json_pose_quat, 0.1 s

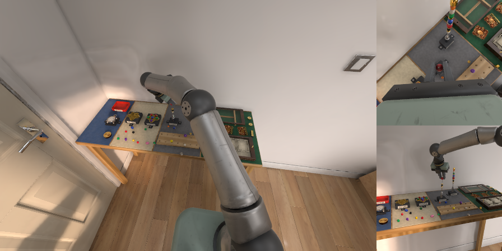R 659 357 179, 38 -33 -86, -64 -77 1, 18. Camera 10 161 743, 65 10 -76, 15 -99 0
{"arm": {"position": [0.659, 0.357, 0.179], "rotation": [0.094, 0.907, -0.330, 0.246], "gripper": 0.018}}

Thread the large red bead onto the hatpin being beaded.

{"arm": {"position": [0.660, 0.357, 0.156], "rotation": [0.093, 0.907, -0.330, 0.246], "gripper": 0.014}}
